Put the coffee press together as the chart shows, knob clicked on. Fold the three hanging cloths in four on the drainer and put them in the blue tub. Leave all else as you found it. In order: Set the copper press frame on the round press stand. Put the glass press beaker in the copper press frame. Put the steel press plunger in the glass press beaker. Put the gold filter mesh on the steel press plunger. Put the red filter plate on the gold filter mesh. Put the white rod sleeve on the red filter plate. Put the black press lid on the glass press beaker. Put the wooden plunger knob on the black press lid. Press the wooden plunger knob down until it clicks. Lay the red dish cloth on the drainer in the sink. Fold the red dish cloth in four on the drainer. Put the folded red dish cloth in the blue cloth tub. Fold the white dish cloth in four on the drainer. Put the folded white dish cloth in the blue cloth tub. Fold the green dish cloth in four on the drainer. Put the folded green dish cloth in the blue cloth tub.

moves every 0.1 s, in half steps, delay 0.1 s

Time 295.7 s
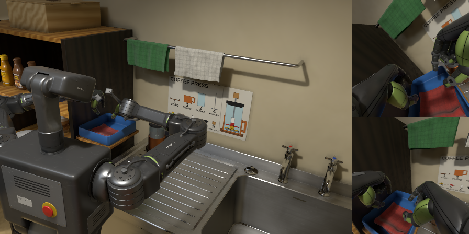C524 R437637569442570542535474590017t515525624i515570625m506543574r490540566l479539559e520615482 L416637580510591540470541414017t515476625i515431625m507457574r490460566l478461559e330621528

Re489576511 Le502500501
Re483576511
R501498496e480576507
R501500496500502500500e474574507
Re476554506 L501498496
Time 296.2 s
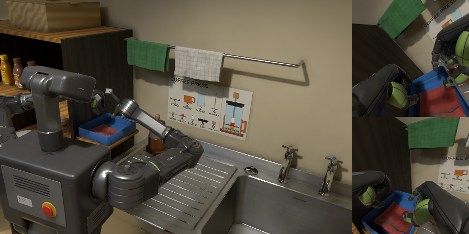C524 R437637569442570542535474590017t515525624i515570625m506543574r490540566l479539559e517636485 L416636580510591540470541414017t515476625i515431625m507457574r490460566l478461559e330620528

R501498498
hold
R501496496
hold
hold
B500495492
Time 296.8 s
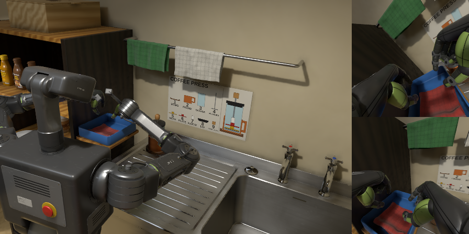C524 R437637569442570543535474590017t515525624i515570625m506543574r490540566l479539559e514643486 L416637580510591540470541414017t515476625i515431625m507457574r490460566l478461559e330620528

B500486476
B500477459
B500470447
B500464439
B500463436
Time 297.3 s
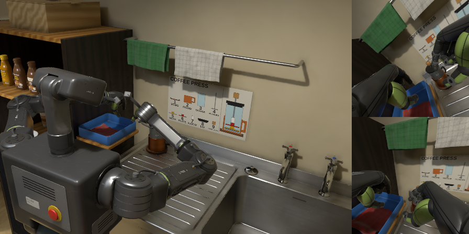C524 R472637559450570551549474583017t515525624i515570625m506543574r490540566l479539559e535643464 L453637573516591537457541420017t515476625i515431625m507457574r490460566l478461559e360620535

B500466440
B500471450
B500479464
B500490481
hold
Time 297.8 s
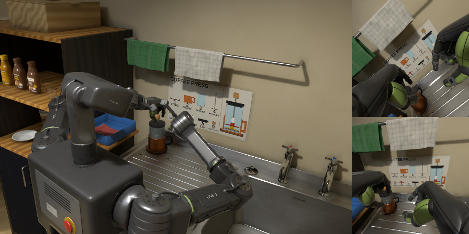C524 R504637542458569559562474574017t515525624i515570625m506543574r490540566l479539559e550643441 L488636559522591535444541428017t515476625i515431625m507457574r490460566l478461559e388620538

hold
hold
hold
hold
hold
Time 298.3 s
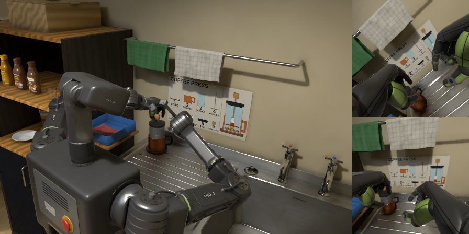C524 R503637543459570559562474574017t515525624i515570625m506543574r490540566l479539559e550643440 L487637560522591534444541428017t515476625i515431625m507457574r490460566l478461559e389620538

hold
hold
hold
L499496497
R508492497501502503500 L500492500498498495500
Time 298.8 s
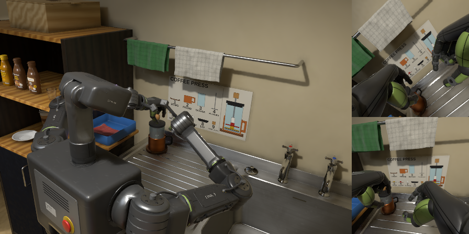C524 R503637543459570559562474574017t515525624i515570625m506543574r490540566l479539559e550643440 L487637560522591534444541428017t515476625i515431625m507457574r490460566l478461559e389620538

R516486498504504506500 L499486504494494489500
R520482497505508508500 L496482509491494484500
R522480498505510510500 L495478513490492481500
R525476501505510510500 L494476515489490479500
R532474502506510513500 L494472515488490476500
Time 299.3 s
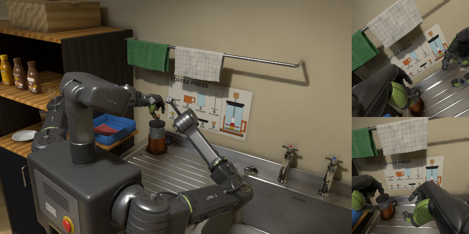C524 R509632544458564564569477569017t515525624i515570625m506543574r490540566l479539559e551643439 L487632563534589528456542421017t515476625i515431625m507457574r490460566l478461559e386621537

R532472500508510514500 L493470517487488473500
R532470500508512514500 L493470519485488473500
R532470502508512514500 L495472517485488473500
R532470502508512514500 L493470517487488473500
R534470500506512513500 L493470519487488473500
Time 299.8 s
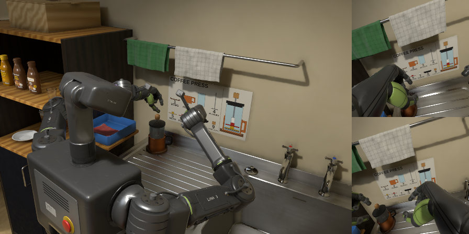C524 R518624546458554573579482559017t515525624i515570625m506543574r490540566l479539559e552643438 L486624569554582522476539411017t515476625i515431625m507457574r490460566l478461559e383623537

R534470500506512513500 L493472519485488473500e493500497
R532470502508512514500 L495472517485488473500e494498498
R531472503508512514500 L495470517487488473500
R530470505508512514500 L495470517487488473500
R529470509508512514500 L497472518485488473500
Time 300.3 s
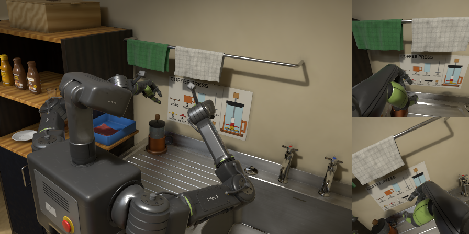C524 R527617548460544580587490549017t515525624i515570625m506543574r490540566l479539559e551641438 L485616575571568518496530405017t515476625i515431625m507457574r490460566l478461559e381624536

R528468511508514514500 L502472522485488473500
R528470515507514516500 L506472524485488473500
R527470519507512516500e492478514 L507470526487488473500
R526468521508512514500e496468511 L511470528487488473500
R526466521508512514500e496464509 L511470528485488473500
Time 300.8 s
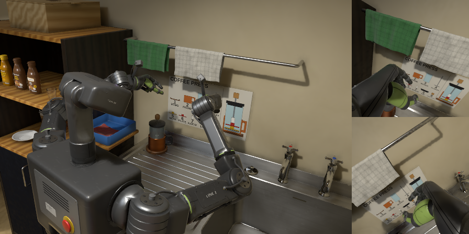C524 R535608554465533587593500538017t515525624i515570625m506543574r490540566l479539559e550636442 L487608583584550519513515402017t515476625i515431625m507457574r490460566l478461559e384625537

R526468521508512514500e492464514 L511472526485488473500
R524468522506512513500e490460515 L511470526487488473500
R523468524506512513500e490458515 L509470527487488473500
R524470522508512514500e489456511 L510472525487488473500
R521472519506510511500e487462510 L508474523488488476500
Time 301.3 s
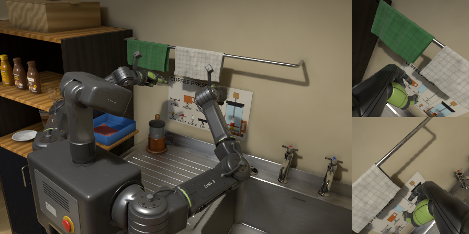C524 R541600561470525592595509528017t515525624i515570625m506543574r490540566l479539559e548627445 L489601591592532522524497403017t515476625i515431625m507457574r490460566l478461559e388625538

R518474514505510508500e487464510 L508478518490490481500e525500503
R515478510505508508500e488468508 L508480514491492484500e517496505
R512480507503506508500e489474506 L507482509495494485500
R510490506502504505500e490480509 L506490507495496490500
R504490501 L502490501
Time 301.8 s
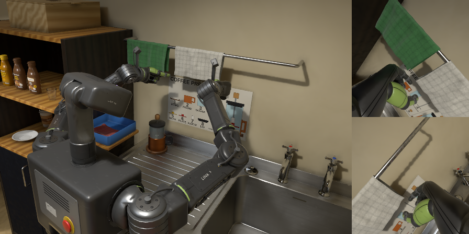C524 R546595565475518595596516522017t515525624i515570625m506543574r490540566l479539559e545618446 L492596596594519527530485406017t515476625i515431625m507457574r490460566l478461559e394625539

R501496496502502501500
hold
R500498496
R501498498 L501498498
R506498507 L506498507
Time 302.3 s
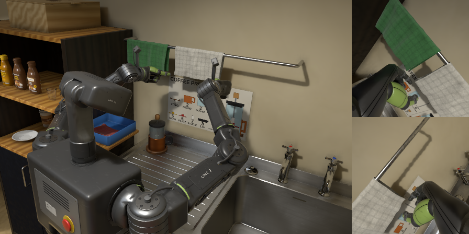C524 R546594566476517596596516521017t515525624i515570625m506543574r490540566l479539559e545617447 L492595597595518527530484406017t515476625i515431625m507457574r490460566l478461559e394625539

R511498515e484484513 L513498516
R514500520e481478516 L515498521
R517498522500500500500e476482518 L517498522
R517498524 L517496524
R515498523 L517498522
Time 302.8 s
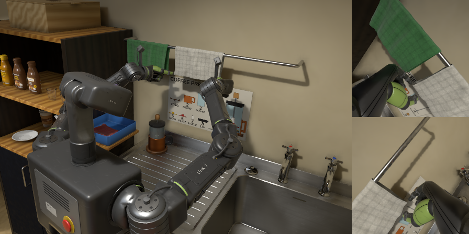C524 R550595573476518595596516521017t515525624i515570625m506543574r490540566l479539559e540613451 L496596604595518527530484406017t515476625i515431625m507457574r490460566l478461559e400624540

R505500521 L520498514
R495500519 L524498505
R485498516e466484521 L524498494
R479496509e473484515 L523496485
R480496503e479490511 L519496484
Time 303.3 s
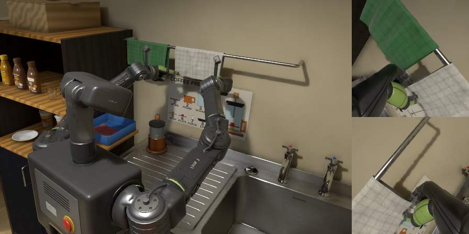C524 R548595579476517596596516521017t515525624i515570625m506543574r490540566l479539559e532609455 L502596605595518527530484406017t515476625i515431625m507457574r490460566l478461559e406623540

R482498502e480494514 L516496487
Re486496508 L507498492
hold
R500500496 L500498496
hold
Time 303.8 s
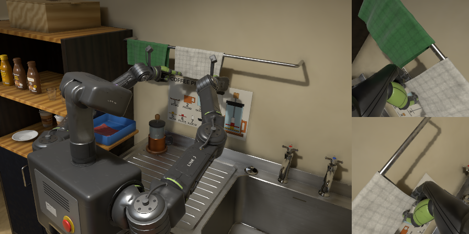C524 R546595580476517596596516521017t515525624i515570625m506543574r490540566l479539559e530608456 L504596604595518527530484406017t515476625i515431625m507457574r490460566l478461559e408623540

hold
hold
hold
R498498493
R499498491
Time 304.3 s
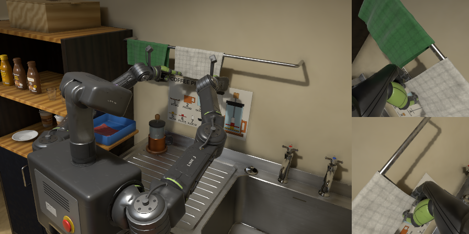C524 R546595580476517596596516521017t515525624i515570625m506543574r490540566l479539559e530608456 L504596604595518527530484406017t515476625i515431625m507457574r490460566l478461559e408623540

hold
hold
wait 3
Rt500505500i500496500 Lt500493499i499504500
hold
Rt500505500i500495500 Lt500494500i500504500
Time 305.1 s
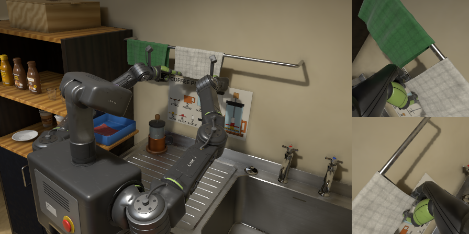C524 R546595580476518596596516521012t515528624i516567625m506543574r490540566l479539559e531608456 L504596604595518527530484406011t515471624i515434625m507457574r490460566l478461559e408623540

Rt500504500i500495500 Lt500497500i500504500
Rt500504500i500495500 Lt500497500i500504500
Rt500504500i500495500 Lt500496500i500504500
Rt500504500i500495500 Lt500496500i500504500
Rt500504500i501495500 Lt500496500i501504500
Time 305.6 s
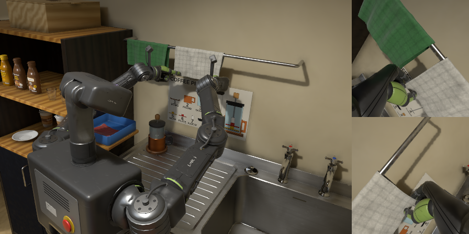C524 R546595580476518596596516521002t515534624i516559626m506543574r490540566l479539559e531608456 L504596604595518527530484406002t515465624i515439625m507457574r490460566l478461559e408623540

Rt500504500i501495500 Lt500496500i501505500
Rt500504500i501495500 Lt500496500i501505500
Rt499505500i500495500 Lt500496500i500505500
Rt499505500i500494499 Lt500496500i500505500
Rt500506500i501493498 Lt500495500i501505499
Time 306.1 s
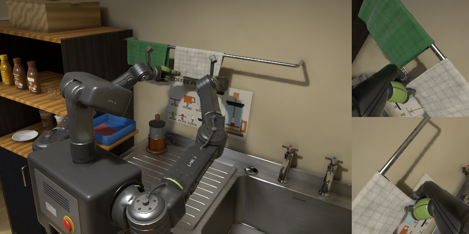C524 R546595580476517596596516521000t515538625i516554626m506543574r490540566l479539559e531608456 L504596604595518527530484406000t515461625i516446626m506457574r490460566l478461559e408623540

Rt500508499i501493498 Lt500494500i501507499
Rt501507498i501492498 Lt500493499
Rt501513495i502486495m500500498r500500498l500500498 Lt500495498i501506498
Rt502519493i503481493m500500497r500500497 Lt501488495i502511496m500500498r500499498l501500499
Ri503482493m500500497r500500497l501500497 Lt501482493i503516494m500500497r500500497l501500497
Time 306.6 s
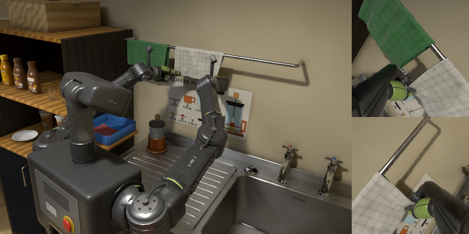C524 R546595580476517596596516521000t515537626i518552626m506543572r490540564l479539558e531608456 L504596604595518527530484406000t516462626i517449625m506457574r490460565l478461559e408623540

Rm500500497r500500497 Lt501479493i503516493m500500497r500500497
Rm500500497r500500497l501501498 Lm500500497r500500497l501500498
Rm500500497r500500497l500500498 Lt501477493m500500497r500500497l501499498
Rm500500497r500500497l500500498 Li503515494m500500497r500500497l500500498
Rm500500497l500500498 Lt502476493m500500497r500500497l500500498
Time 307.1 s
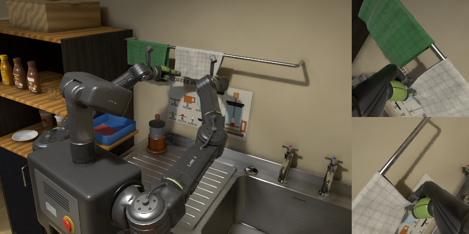C524 R546595580476517596596516521000t514538626i521551626m506543567r490540560l479540554e531608456 L504596604595518527530484406000t514462626i517450625m507456569r490460560l479460555e408623540

Rm500500497r500501497l500501498 Lm500500497r500499497l500500498
Rm500500497l500501498 Li503518492m500500497l500499498
Rm500501498 Lt502476492m500500497r500499498l500499498
Rr499501499l500501499 Lr500499498
Rm500501499 Lm500499498l500499499
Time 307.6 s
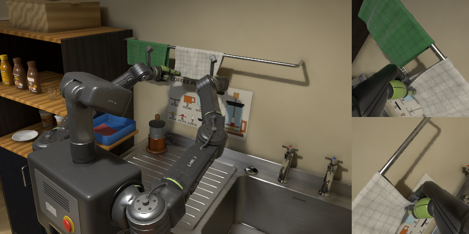C524 R546595580476517596596516521000t514538626i521551626m506544563r490541557l479541552e531608456 L504596604595518527530484406000t515459626i518447626m507456564r490459557l478459552e408623540

Rr500502499 Lr499499499
Lm500499499r499498499
hold
hold
hold
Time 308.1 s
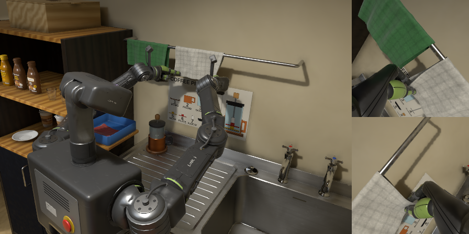C524 R546595580476517596596516521000t514538626i521551626m506545563r490543556l478542551e531608456 L504596604595518527530484406000t515459626i519447626m507455563r490457556l478458551e408623540

R495494485 L494494487
R490492475499500502500 L489492479
R489488468 L485488473498500499500
R486488464 L483488467497500501500
R485488466498500499500 L483488467
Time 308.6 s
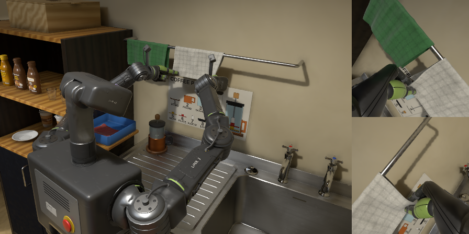C524 R543593574476518596596517521000t514539626i521551626m506545563r490543556l478542551e537608452 L501594599594518527530483406000t515459626i519447626m507455563r490457556l478458551e404623540

R486490469497500501500 L483488472
R491492479 L489492483
hold
L501498496
hold
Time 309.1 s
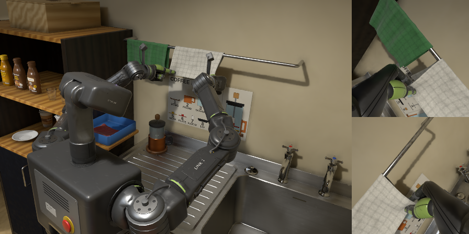C524 R542592571476519595596518520000t514539626i521551626m506545563r490543556l478542551e539607449 L498593596594519527530482406000t515459626i519447626m507455563r490457556l478458551e402623540

hold
hold
hold
L500496494
hold
hold
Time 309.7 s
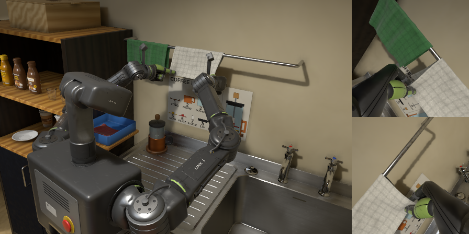C524 R542592571476519595596518520000t514539626i521551626m506545563r490543556l478542551e540607449 L498593596594519527530483406000t515459626i519447626m507455563r490457556l478458551e402623540

hold
hold
hold
Rt502511496i497490496m500500502r500499502l500500501
Rt501498498i496504499m500499506r500499504l501497503
Rt502489499i496517501m500497509r499499506l501498507
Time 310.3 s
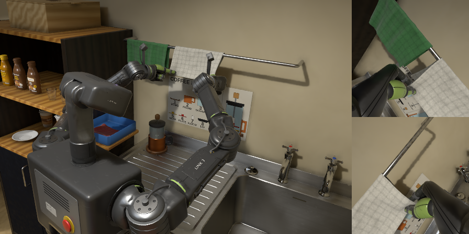C524 R542592571476519595596518520000t513539625i520551626m506545563r490542557l478542551e540607449 L498593596594519527530482406000t515459626i519447626m507455563r490457556l478458551e402623540

Rt503487499i497517499m500499509r500499504
Rr500500502l500500504
Rt500496500i499503499m500501502r500500502
Rl500500501
Rr500500502l500500501
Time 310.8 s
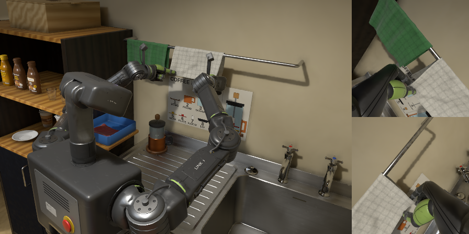C524 R542592571476519595596518520015t515526624i515568625m506543574r490541563l479539559e540607449 L498593596594519527530482406000t515459626i519447626m507455563r490457556l478458551e402623540

Rr500500502
hold
Rr500499501
hold
hold
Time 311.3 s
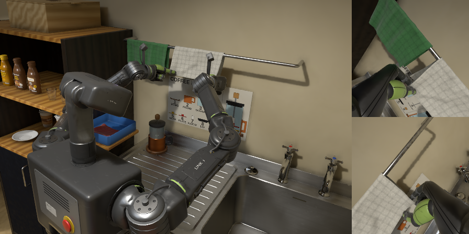C524 R542592571476519595596518520015t515526624i515568625m506543574r490541566l478539560e540607449 L498593596594519527530482406000t515459626i519447626m507455563r490457556l478458551e402623540

hold
hold
hold
hold
R499498497
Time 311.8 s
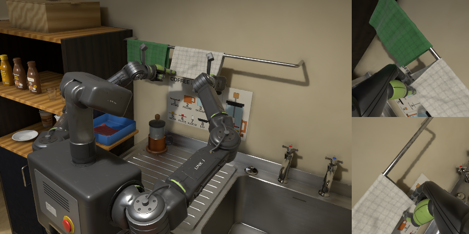C524 R542592571476519595596518520015t515526624i515568625m506543574r490540566l479539560e540607449 L498593596594519527530482406000t515459626i519447626m507455563r490457556l478458551e402623540

hold
hold
hold
hold
hold
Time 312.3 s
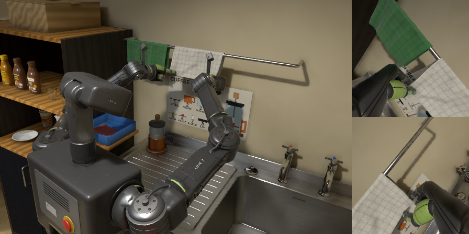C524 R541592571476519595596518521015t515526624i515568625m506543574r490540566l479539560e539607449 L498593596594519527530482406000t515459626i519447626m507455563r490457556l478458551e402623540

hold
hold
hold
hold
hold
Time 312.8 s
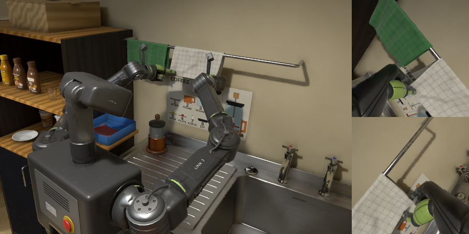C524 R541592571476519595596518520015t515526624i515568625m506543574r490540566l479539560e539607449 L498593596594519527530482406000t515459626i519447626m507455563r490457556l478458551e402623540

hold
hold
hold
hold
hold
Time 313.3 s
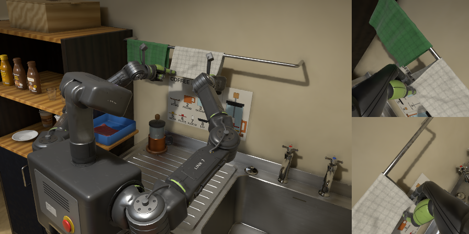C524 R541592571476519595596518520015t515526624i515568625m506543574r490540566l479539560e539607449 L498593596594519527530482406000t515459626i519447626m507455563r490457556l478458551e402623540

hold
hold
hold
hold
hold
